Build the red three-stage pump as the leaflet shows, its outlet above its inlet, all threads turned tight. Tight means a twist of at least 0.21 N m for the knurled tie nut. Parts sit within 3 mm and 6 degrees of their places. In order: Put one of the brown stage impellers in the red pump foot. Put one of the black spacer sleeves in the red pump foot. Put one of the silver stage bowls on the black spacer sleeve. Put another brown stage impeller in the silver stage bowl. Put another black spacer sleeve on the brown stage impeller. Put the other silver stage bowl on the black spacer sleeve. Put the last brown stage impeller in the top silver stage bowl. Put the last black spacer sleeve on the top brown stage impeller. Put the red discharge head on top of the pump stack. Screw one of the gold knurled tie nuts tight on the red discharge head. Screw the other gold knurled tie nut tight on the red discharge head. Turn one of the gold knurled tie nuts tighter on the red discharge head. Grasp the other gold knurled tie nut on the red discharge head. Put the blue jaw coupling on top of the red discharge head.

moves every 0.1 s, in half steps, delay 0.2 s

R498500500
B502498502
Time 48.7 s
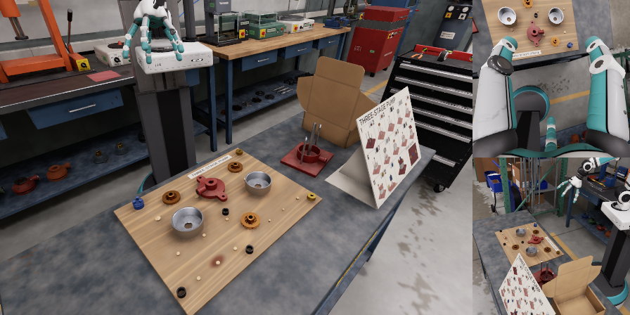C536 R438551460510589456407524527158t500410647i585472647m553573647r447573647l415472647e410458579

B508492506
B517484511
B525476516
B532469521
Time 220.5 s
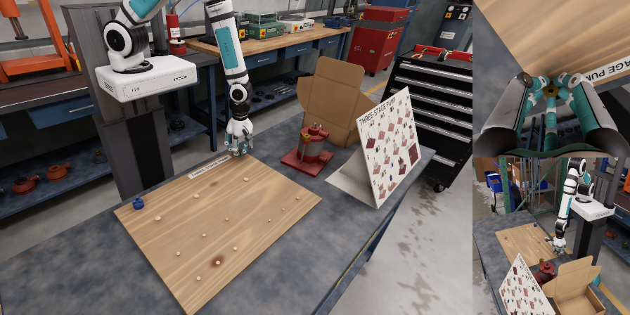C536 R506644463500600500419500559022t500482647i518495647m511516647r488516647l481494647e469487473

R500474500
R508450500500498498500
R533432503498496490500
R557428507496494482500t500515492i479506488m489482488r513482488l518507489
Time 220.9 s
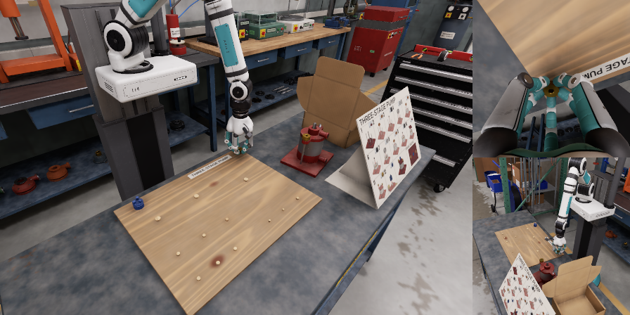C536 R506641463500600500419500559022t500482647i518495647m511516647r489516647l482494646e467486473

R576436511494492475500t500516491i477507486m487480486r514480486l520508487
R589446510493490471500t500518490i475507484m486479484r515479484l522508485
R594452509494490473500
R595458511495488477500r514479485l522508486
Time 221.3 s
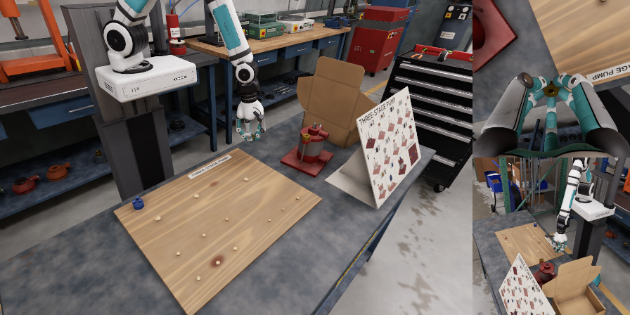C536 R521627465515599496417515554021t500482647i518495647m511515647r489516647l482494646e460478478

R595460511496488481500
R597460511497490488500
R599460510498490498500
R599462510499490506500
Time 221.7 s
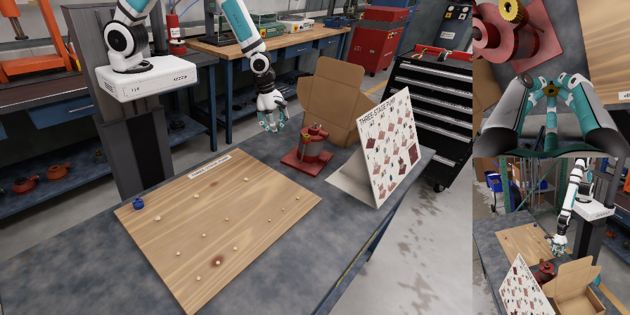C536 R543618467531595495416530546021t500482647i518495647m511515647r489516647l482494646e460478480

R591464510502490516500
R584466509501490522500
R576470507501492522500
R565476506503494520500
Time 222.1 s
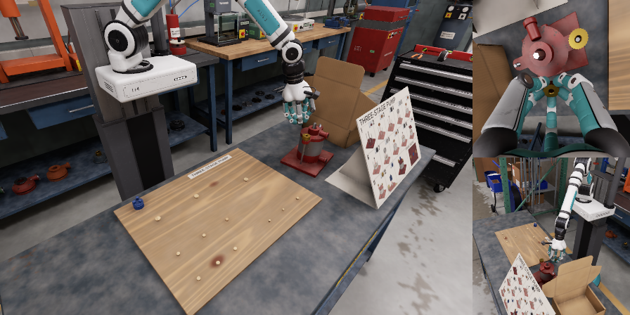C536 R565610469523597497411522539021t500482647i518495647m511515647r489516647l482494646e468485482

R559480505503494520500
R551486507502494518500
R542496505501496514500
R527500502502498508500
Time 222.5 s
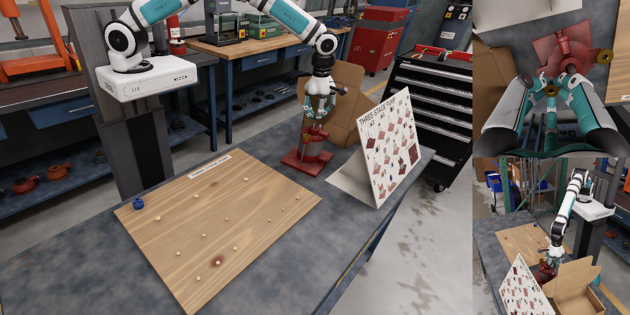C536 R579606470506600499406506535021t500482647i518495647m511515647r489516647l482494646e480501481

R509500502500498502500
R498496500
hold
hold
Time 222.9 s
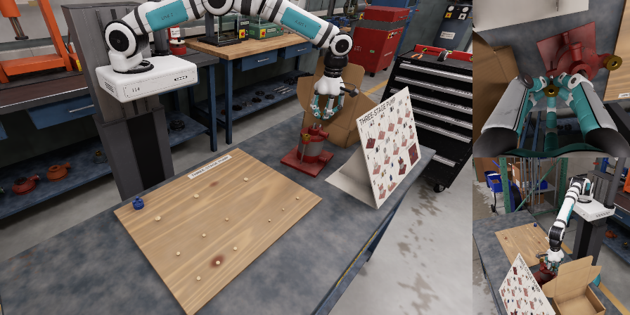C536 R584606471500600500406500533021t500482647i518495647m511515647r489516647l482494646e486513481

hold
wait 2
R496512499500498502500
R498526498
R498526500500498500500
